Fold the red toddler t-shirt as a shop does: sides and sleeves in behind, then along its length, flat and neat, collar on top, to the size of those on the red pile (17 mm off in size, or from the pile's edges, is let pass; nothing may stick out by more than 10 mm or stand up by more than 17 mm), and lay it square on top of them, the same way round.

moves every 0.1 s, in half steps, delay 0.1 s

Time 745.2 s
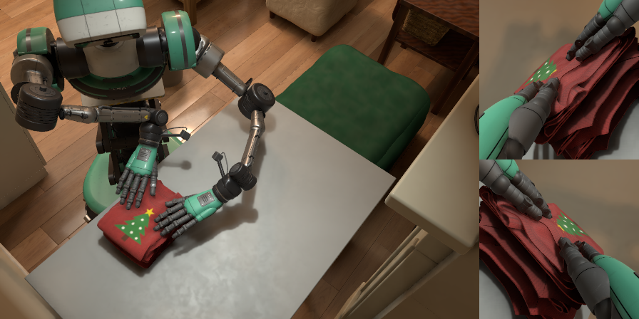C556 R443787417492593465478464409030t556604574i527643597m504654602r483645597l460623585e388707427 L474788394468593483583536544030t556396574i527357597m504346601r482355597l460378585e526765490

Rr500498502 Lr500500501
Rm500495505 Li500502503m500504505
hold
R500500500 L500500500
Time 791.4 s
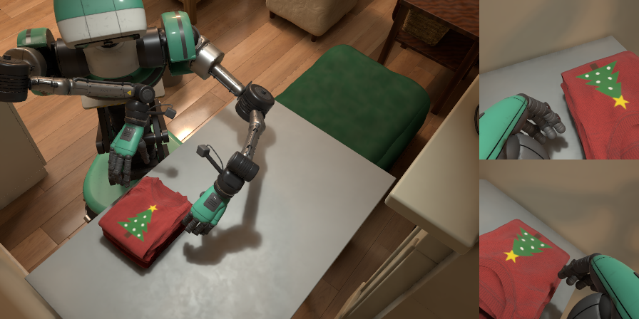C556 R438765420506596471456476413091t515494625i521600626m504599625r487600622l472600605e374689433 L481767388470593521550496586041t515481624i521425625m504425625r487424622l472422609e523751475

R496514500490506503500 L496520498500496502500
R498520496492506503500 L494526501e503506508
R498522496492504501500 L494528501
R498516498494502501500 L496516500
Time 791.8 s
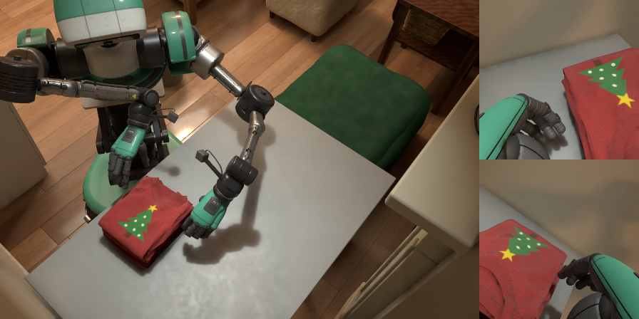C556 R438768419503594465453470417091t515494625i521600626m504599625r487600622l472600605e379690433 L480772388469593521549497587041t515481624i521425625m504425625r487424622l472422609e523752476

R498506500
hold
hold
R502500498 L498502502502500498500
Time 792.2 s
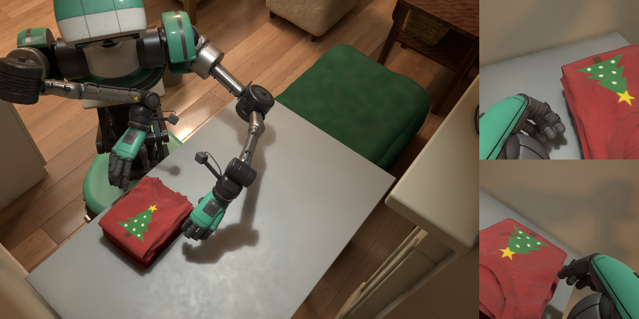C556 R437769419503593464453469417091t515494625i521600626m504599625r487600622l472600605e380690433 L479773388469593521549497587041t515481624i521425625m504425625r487424622l472422609e523752476

R501500494502500500500 L496504504
R501500492 L495502507
R501500492 L495500507
R501500492 L494498505
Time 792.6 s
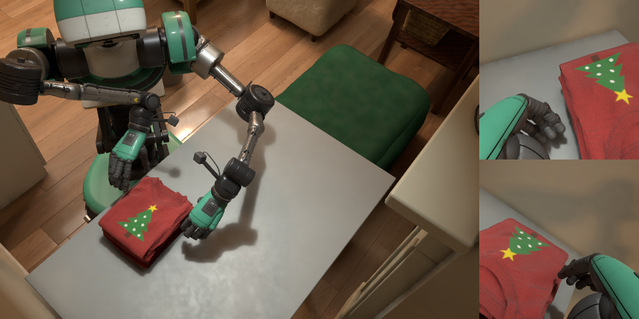C556 R438770417503594465453470417091t515494625i521600626m504599625r487600622l472600605e379691433 L479774389470593522549495587041t515481624i521425625m504425625r487424622l472422609e524753477

R501500492 L494500505
R499500492 L492500505
R499500494 L492500505
R499500494 L492500505
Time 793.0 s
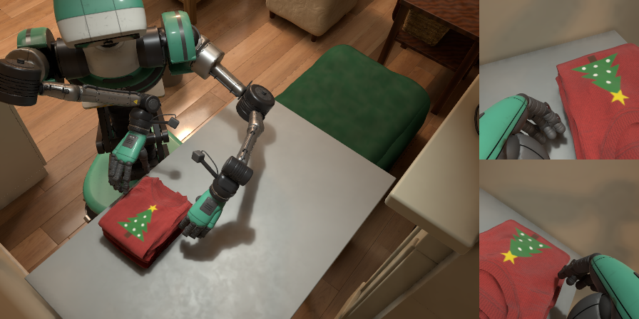C556 R438770416503593465453470417091t515494625i521600626m504599625r487600622l472600605e379691433 L477774390470593522549495587041t515481624i521425625m504425625r487424622l472422609e524753477

R501500494 L495500507
R501500494 L495500507
R501500492 L494498505
R501500492 L492500505
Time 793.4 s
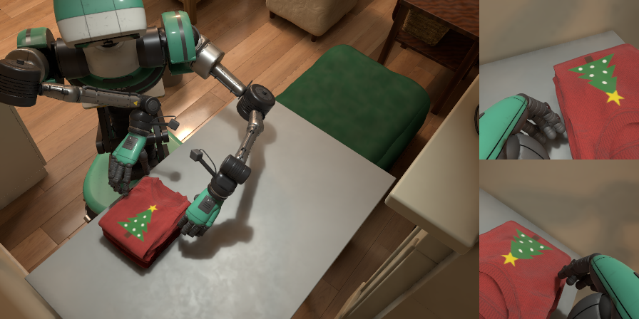C556 R438770414503593465453470417091t515494625i521600626m504599625r487600622l472600605e379691432 L476774391470593522549495587041t515481624i521425625m504425625r487424622l472422609e524753478

R501500492 L492500505
R501500494e500494504 L492500505
R501500494 L494500505
R501498494 L494500505
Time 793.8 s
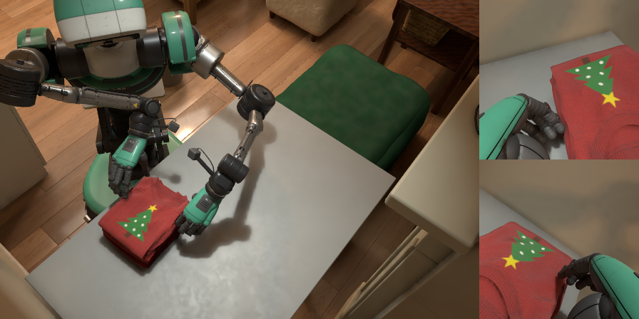C556 R439770412503593465453470417091t515494625i521600626m504599625r487600622l472600605e379691433 L475774392470593522549495587041t515481624i521425625m504425625r487424622l472422609e524754478

R499498494 L494500505
R499500494
R500500498
hold
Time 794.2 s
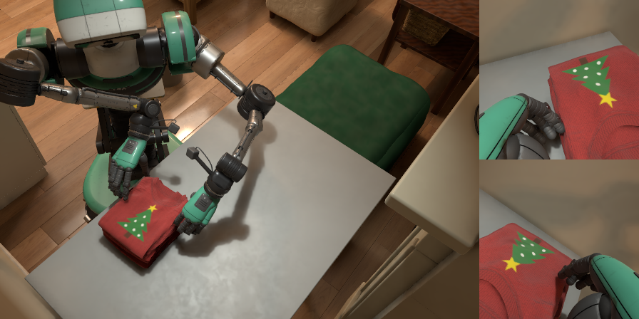C556 R439770412503594465453470417091t515494625i521600626m504599625r487600622l472600605e378691432 L474774392470593522549495587041t515481624i521425625m504425625r487424622l472422609e524754479

hold
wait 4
R500498498498500498500
R500498496
R500500496
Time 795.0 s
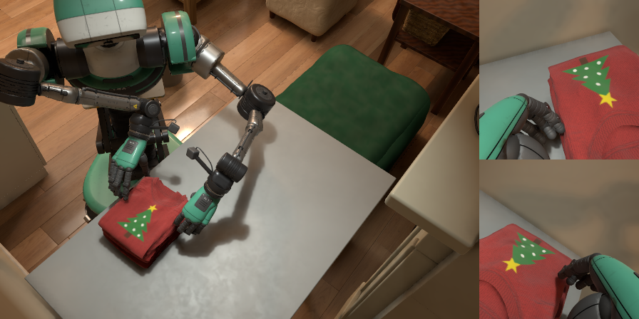C556 R439770411503593464453469417091t515494625i521600626m504599625r487600622l472600605e378691432 L474774392470593522549495587041t515481624i521425625m504425625r487424622l472422609e524754479

R500500496
hold
R500498498
hold
hold
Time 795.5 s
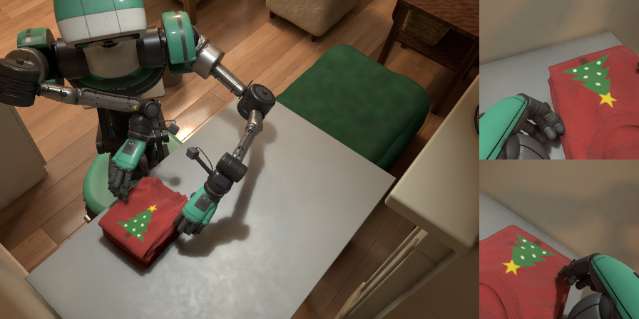C556 R439770410503593464453469417091t515494625i521600626m504599625r487600622l472600605e378691432 L474774392470593522549495587041t515481624i521425625m504425625r487424622l472422609e524754479

hold
R501500506 L502498500
R499500510 L504498498
R498500514500500502500 L506498495
R498498514 L506498495500498502500
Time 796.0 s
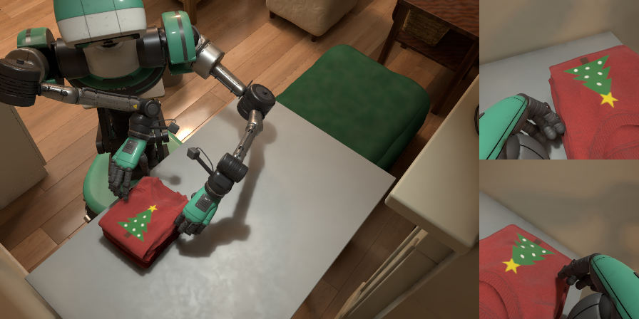C556 R438770412503593464453469417091t515494625i521600626m504599625r487600622l472600605e378691433 L475774391470593522549495587041t515481624i521425625m504425625r487424622l472422609e524754478

R498496514 L506498495
R498496516 L506498495
R498496518 L506498495
R498496518 L508498495
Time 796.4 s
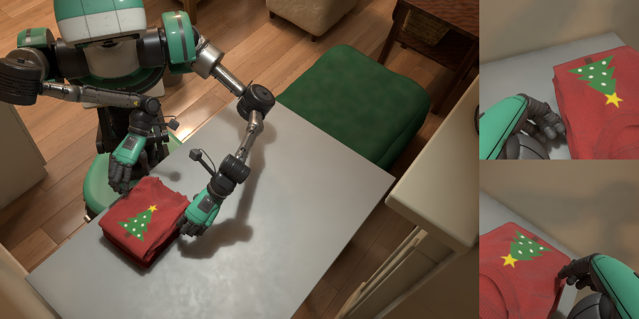C556 R438769415503593464453469417091t515494625i521600626m504599625r487600622l472600605e379691433 L476774390469593522548496588041t515481624i521425625m504425625r487424622l472422609e524754478

R498494514502498500500 L510498495
R499494508504498500500 L509496493
R498494504506498499500 L507496493
R500496504506498497500 L507496493
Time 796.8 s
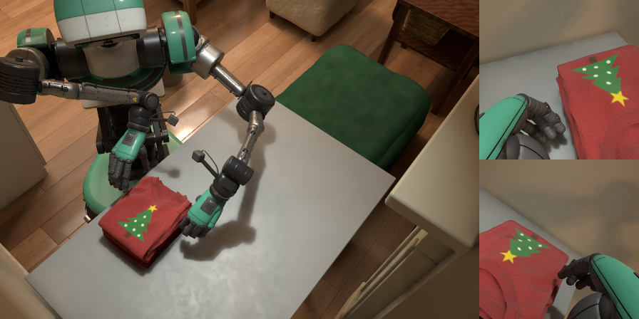C556 R438768417503594466454471416091t515494625i521600626m504599625r487600622l472600605e378690433 L478773389469592522548496588041t515481624i521425625m504425625r487424622l472422609e524753477

R500496504506498497500 L508496495
R500496502506496497500 L508496497
R498496502508496499500 L506494497
R498496502506498499500 L506492497
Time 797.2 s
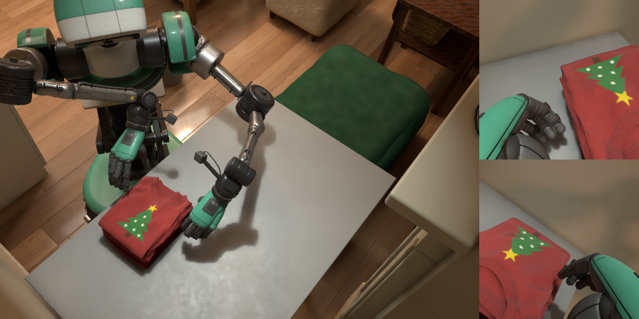C556 R438768418505595470456476414091t515494625i521600626m504599625r487600622l472600605e375690432 L479773388469593522548496588041t515481624i521425625m504425625r487424622l472422609e523753476

R498496502506498497500 L504492498
R500496500506498497500 L504492498
R500498500506498499500 L504490500
R500498500504498500500 L504490500
